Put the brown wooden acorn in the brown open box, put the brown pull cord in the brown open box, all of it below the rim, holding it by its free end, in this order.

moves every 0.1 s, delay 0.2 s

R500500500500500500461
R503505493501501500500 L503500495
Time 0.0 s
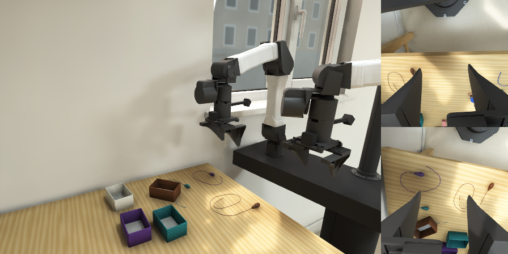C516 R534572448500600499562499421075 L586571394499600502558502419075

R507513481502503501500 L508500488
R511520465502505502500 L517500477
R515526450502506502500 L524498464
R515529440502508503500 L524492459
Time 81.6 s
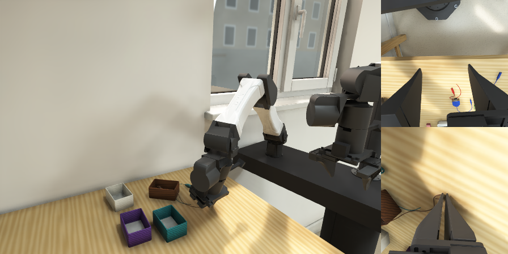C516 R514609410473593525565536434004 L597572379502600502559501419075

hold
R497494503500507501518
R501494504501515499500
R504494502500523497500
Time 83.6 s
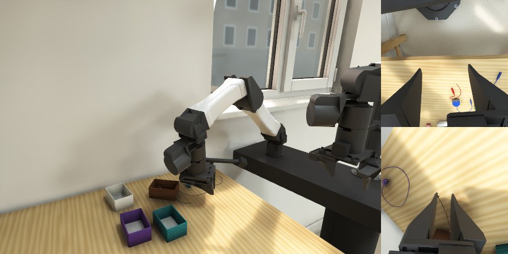C516 R517602419509593536477537410022 L597572379501600502559501419075

R496494499493534506500
R498496500494534505500
R499497501494535504500
R499498502495535504500
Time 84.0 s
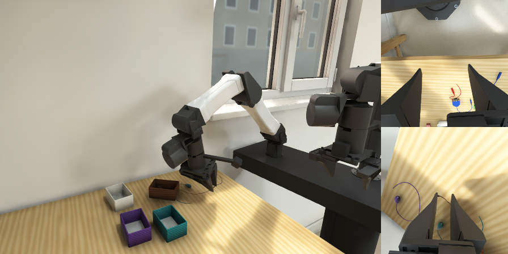C516 R518602422517593532452536420022 L597572379501600502559501419075

R499498501495535504500
R497500499495534504500
R496502497495533504500
R497508495495530504500
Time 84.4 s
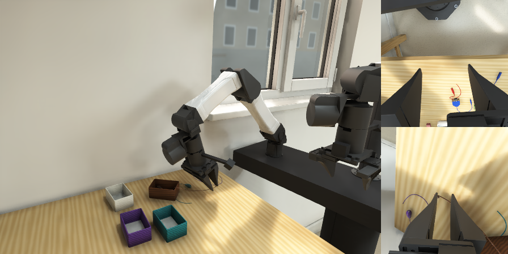C516 R520603426525593526431536437022 L597572379501600502559501419075

R497512495496526503500
R497510493
hold
hold
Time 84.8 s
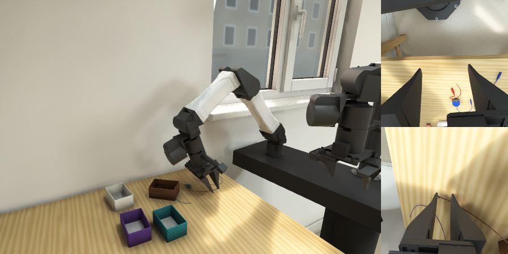C516 R521607427531593519418536455022 L597572379501600502559501419075

R494497493496506504500
hold
hold
hold
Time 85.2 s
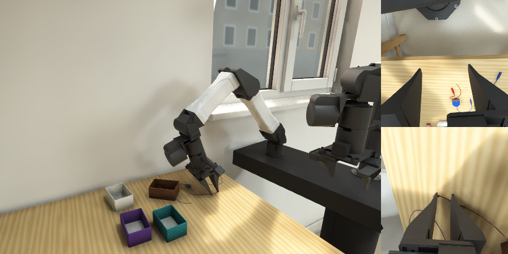C516 R521609426530594517415534460022 L597572379501600502559501419075

hold
hold
hold
hold
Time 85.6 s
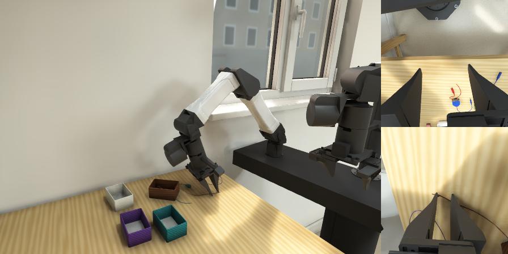C516 R521609426530594516415534460022 L597572379501600502559501419075

hold
hold
hold
hold
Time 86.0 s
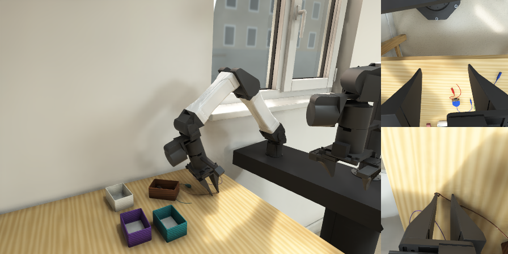C516 R521609426530594516415534460022 L597572379501600502559501419075

hold
hold
hold
hold
